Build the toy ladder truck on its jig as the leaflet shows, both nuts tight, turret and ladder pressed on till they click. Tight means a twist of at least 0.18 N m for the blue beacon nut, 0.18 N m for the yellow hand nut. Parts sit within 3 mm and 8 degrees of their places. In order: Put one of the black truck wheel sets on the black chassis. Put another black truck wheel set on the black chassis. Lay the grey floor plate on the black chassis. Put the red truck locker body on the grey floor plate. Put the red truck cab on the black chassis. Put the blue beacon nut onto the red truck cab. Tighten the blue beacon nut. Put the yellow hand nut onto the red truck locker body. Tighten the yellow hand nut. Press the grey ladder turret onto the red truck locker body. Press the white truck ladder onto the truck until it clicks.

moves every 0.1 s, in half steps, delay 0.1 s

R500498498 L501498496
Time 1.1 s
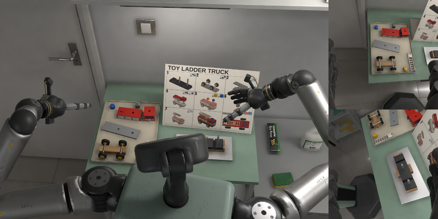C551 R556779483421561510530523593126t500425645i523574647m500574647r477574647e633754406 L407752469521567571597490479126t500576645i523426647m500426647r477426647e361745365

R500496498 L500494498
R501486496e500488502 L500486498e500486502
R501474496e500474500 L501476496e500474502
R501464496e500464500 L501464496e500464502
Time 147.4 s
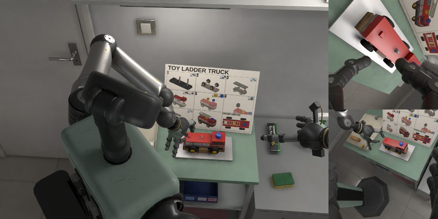C551 R584735422449561561585523547126t500425645i523574647m500574647r477574647e587710313 L510828487537588531555453569033t500526645i523397629m500475647r477398630e434729513

L410516483468418482500
L410518483469418484500
L410520483468416487500
L411522485464416492500
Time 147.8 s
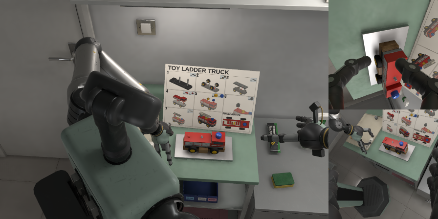C551 R584735422449561561585523547126t500425645i523574647m500574647r477574647e587711313 L491832483529591530497470595033t500526645i523397629m500475647r477398629e421730512

L412526487461416498500
L414530487462418503500
L419532487462420507500e472484494
L423534489462424512500
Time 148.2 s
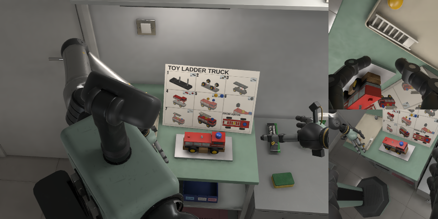C551 R584735422449561561585523547126t500425645i523574647m500574647r477574647e587710313 L471839480513598515439496579033t500526645i523397629m500475647r477398629e411728510

L436532492471436514500
L448528492480450513500
L468520494487466510500
L483514496494482506500
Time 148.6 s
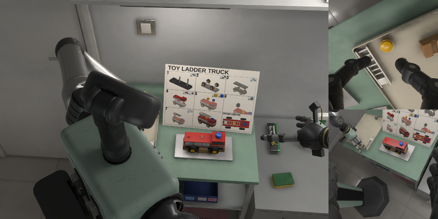C551 R584735422449561561585523547126t500425645i523574647m500574647r477574647e588710313 L460845479502600501413501550033t500526645i523397629m500475647r477398629e408727509

L493508497
L498502497498500501500
hold
hold
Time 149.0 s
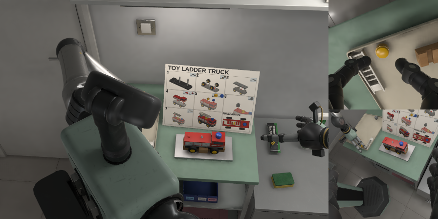C551 R584735422449561561585523547126t500425645i523574647m500574647r477574647e587710313 L459846478500600500412500548033t500526645i523397629m500475647r477398629e409727509

hold
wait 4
L502508499
L502518499
L503530501
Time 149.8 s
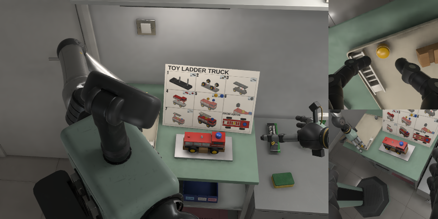C551 R584735422449561561585523547126t500425645i523574647m500574647r477574647e587710313 L460848479500600500412500548033t500526645i523397629m500475647r477398629e410729509

L501536502
L502536503
L501530502
L500520500
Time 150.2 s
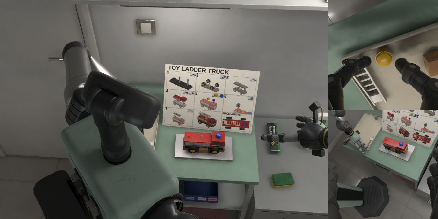C551 R584735422449561561585523547126t500425645i523574647m500574647r477574647e587710313 L461856480500600500412500548033t500526645i523397629m500475647r477398629e414733509

L499510498
hold
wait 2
Lt500497500m500504500
Lt500495500m500505500
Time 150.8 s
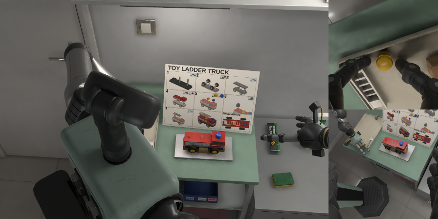C551 R584735422449561561585523547126t500425645i523574647m500574647r477574647e587710313 L461857480500600500412500548033t500526645i523397629m500475647r477398629e414733509

Lm500505500
Lt500495500m500505500
Lt500495500m500505500
Lt500499500m500502499
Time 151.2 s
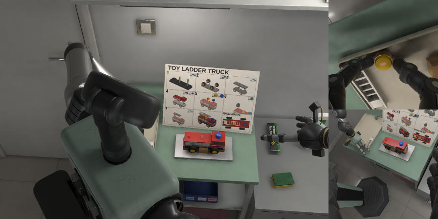C551 R584735422449561561585523547126t500425645i523574647m500574647r477574647e587710313 L461857480500600500412500548024t500522645i523397629m500480647r477398629e414733509

Lt500496498i500501501m500507497r500502501
Lt500493497i500504504m500513495r500506505
Lt500491497i500508506m500515495r500506505
Li500508506r500506505
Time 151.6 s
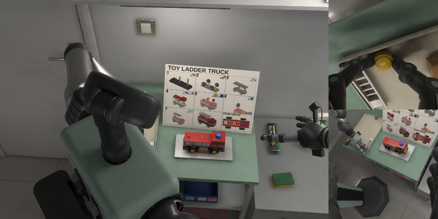C551 R584735422449561561585523547126t500425645i523574647m500574647r477574647e587710313 L461857480500600500412500548021t500521645i523401632m500482646r477402633e414733509

L499498498t500491497i500506505r500506505
L499494498i500507504r500507505
L502484499502500499500i500507504r500507504
L507470500504500495500i500507504r500507504
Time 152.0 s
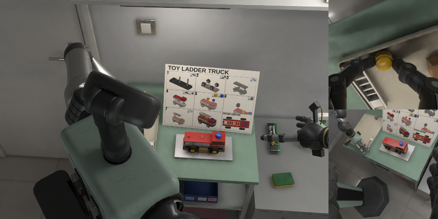C551 R584735422449561561585523547126t500425645i523574647m500574647r477574647e587710313 L461857480500600500412500548021t500521645i523409638m500482646r477408638e414733509

L523456502513504490500i500507504r500507504
L544444506523510484500i500507504r500507504
L567440510530514479500i500507504r500507504
L590442512536518475500i500506503r500507503e525502510
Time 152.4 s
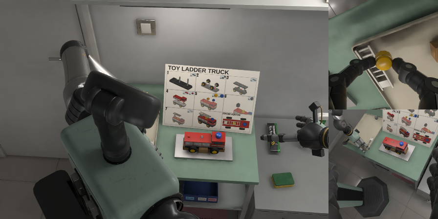C551 R584735422449561561585523547126t500425645i523574647m500574647r477574647e587710313 L468846481510599512415502552021t500521645i523417643m500482646r477417642e412730509

L607446516535522476500e543508513
L616452520530524479500e555512513
L617462521518524487500e568508512
L619466525508524497500
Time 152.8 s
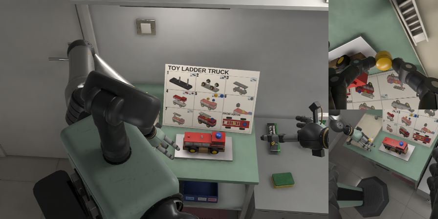C551 R584735422449561561585523547126t500425645i523574647m500574647r477574647e588710313 L496835487530590530427502568021t500521645i523421645m500482646r477423645e423732512

L620476526494524513500
L621486528482524528500
L610492526474520537500e642484494
L591498521469516541500
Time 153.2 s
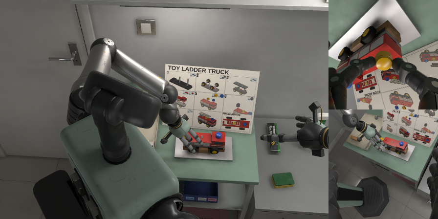C551 R584735422449561561585523547126t500425645i523574647m500574647r477574647e587710313 L519832492522596518439499579021t500521645i523422645m500482646r477423645e449730512

L566500515473512536500
L539502506482508523500
L517502501490504511500
hold
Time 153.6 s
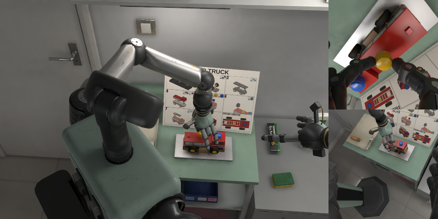C551 R585735422449561561585523547126t500425645i523574647m500574647r477574647e587710312 L532833494501600499446501584021t500521645i523422645m500482646r477423645e467730508

hold
hold
hold
hold
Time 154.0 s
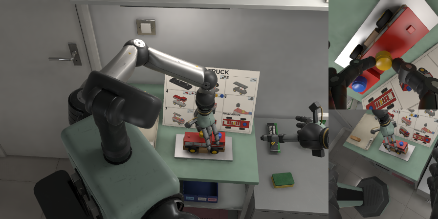C551 R584735422449561561585523547126t500425645i523574647m500574647r477574647e587710312 L532833494500600498446501584021t500521645i523422645m500482646r477423645e467730508

L500502500
L498506501502500499500
L497510502
L498514501503500501500
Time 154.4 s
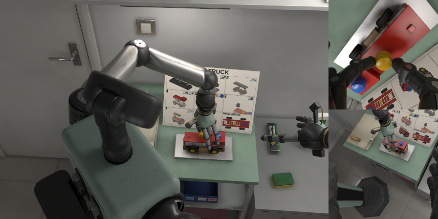C551 R584735422449561561585523547126t500425645i523574647m500574647r477574647e587710312 L532834494500600499446501584021t500521645i523422645m500482646r477423645e467731508

L500514500
L500512500
L499508498
L497504499
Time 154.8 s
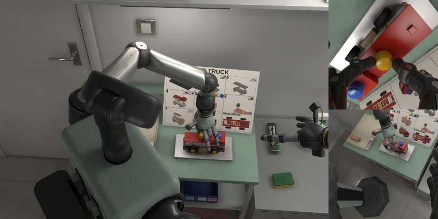C551 R584735422449561561585523547126t500425645i523574647m500574647r477574647e587710312 L532837495500600500446500584021t500521645i523422645m500482646r477423645e468732507

L499500498
hold
hold
L499500498499532498500t500488496m500515495
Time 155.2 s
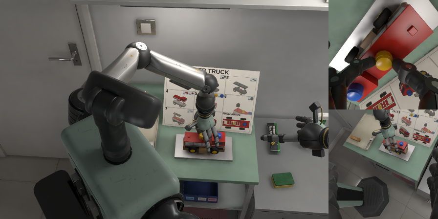C551 R584735422449561561585523547126t500425645i523574647m500574647r477574647e587710312 L532838495500600500446500584021t500521644i523422645m500482646r477423645e468732507

L499500498499568498500t500487496m500517494
L497500499498594501500t500487495
L497500499499608503500e521478496
L497500499498614501500i500501500m500518493
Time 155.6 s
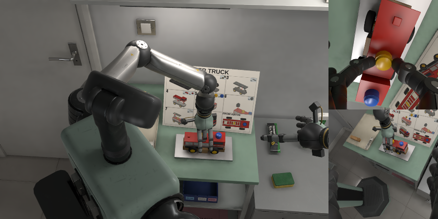C551 R584735422449561561585523547126t500425645i523574647m500574647r477574647e587710312 L532838495500600500507500600020t500520644i523422645m500482646r477423645e470729507

L497500499498616501500
L497500499500614500500e517474497
L496500500500614500500
L497500502498614501500
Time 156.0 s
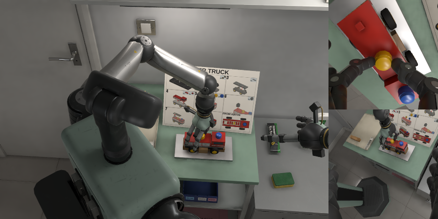C551 R584735422449561561585523547126t500425645i523574647m500574647r477574647e587710312 L532838495500600500581500559020t500520644i523423645m500482646r477423645e472723507

L497500502499614503500
L497500502501614502500e525476491
L497500502498614501500
L497500502498614501500e513488494
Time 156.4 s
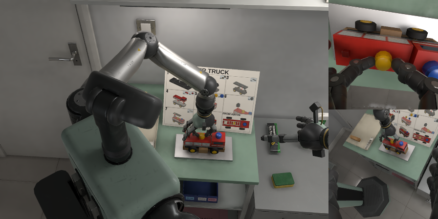C551 R584735422449561561585523547126t500425645i523574647m500574647r477574647e587711312 L532838495500600500597500477020t500520644i523423645m500482646r477423645e476717506

L497500502500612500500e510496496
L497500502500614500500e508502497
L498500504499610503500
L498500504499600503500e508500495
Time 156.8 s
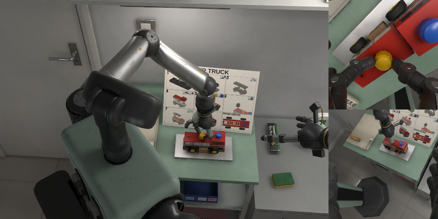C551 R584735422449561561585523547126t500425645i523574647m500574647r477574647e587710312 L532838495500600500547500412020t500520644i523423645m500482646r477423645e477716505

L498500504500582500500
L497500502500548500500
hold
hold
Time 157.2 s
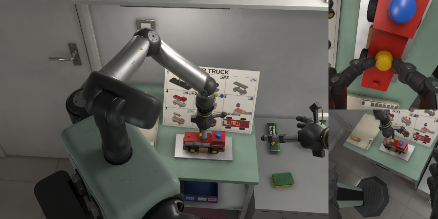C551 R584735422449561561585523547126t500425645i523574647m500574647r477574647e587710312 L532838495500600500509500400020t500520644i523423645m500482646r477423645e478715505

Lt500491497m500514495
Lt500497499m500505499
Lt500501500m500499500
hold
Lm500499500
Lt500500499m500499500
Lt500502500i500498499m500496500r500498499
Lt500504500m500495500
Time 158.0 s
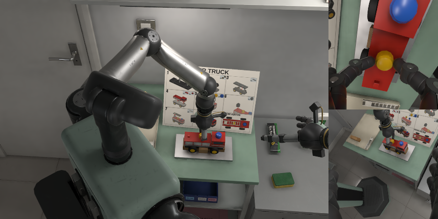C551 R584735422449561561585523547126t500425645i523574647m500574647r477574647e587710312 L532838495500600500509500400025t500524644i523423645m500481647r477422645e478715505

Lt500504500
hold
hold
L499498498500496500500t500499500i500490495m500499500r500490495
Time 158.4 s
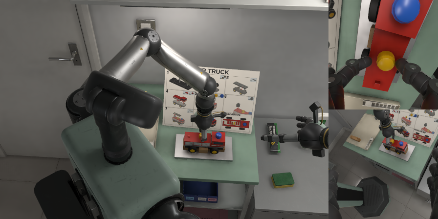C551 R584735422449561561585523547126t500425645i523574647m500574647r477574647e587710312 L532838495500600500510500400033t500527644i523421644m500476647r477421644e478715505

L499496498500486500500i500484491m500499500r500484491
L498496497500466500500t500499501
L496496498502444499500i500486490m500499500r500486490
L497496499502418499500i500491493
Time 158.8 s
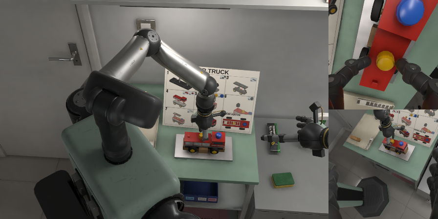C551 R584735422449561561585523547126t500425645i523574647m500574647r477574647e587710312 L532838495499600500534501406034t500527645i523405635m500475647r477405635e476717506

L498498497501400497500i500493494r500493495
L498500497501390497500i500496497r500496497
L498500497502390499500
L498500497502390499500
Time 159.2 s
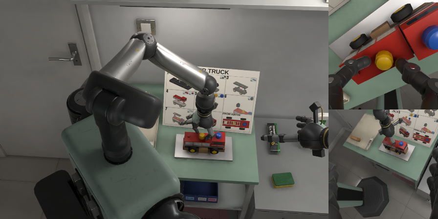C551 R584735422449561561585523547126t500425645i523574647m500574647r477574647e587710312 L531837495500600500587500450034t500527645i523398630m500475647r477398629e473723507

L499498498502392499500r500498498
L499498498502390499500
L500500496501390497500r500497497
L498500497501392497500
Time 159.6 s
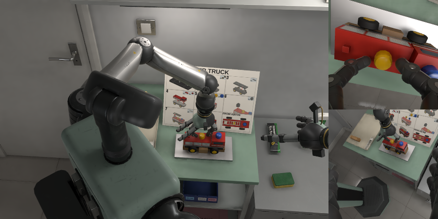C551 R584735422449561561585523547126t500425645i523574647m500574647r477574647e587710312 L532838495500600500595500531034t500527645i523398629m500475647r477399631e470729507

L499498498500390500500e498518497
L500498500500390500500r500497497
L501498497502390499500
L499500498502390499500
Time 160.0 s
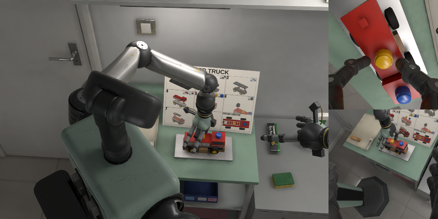C551 R584735422449561561585523547126t500425645i523574647m500574647r477574647e587710312 L532838495500600500541500591034t500527645i523398629m500475647r477400631e468733507

L499500498502394499500
L499500498502404499500
L499502498500420500500e500512496
L497502499500454500500
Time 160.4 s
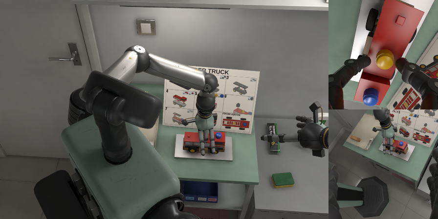C551 R584735422449561561585523547126t500425645i523574647m500574647r477574647e587710312 L532838495500600500467500594034t500527645i523398629m500475647r477400631e467737506

hold
hold
hold
hold
hold
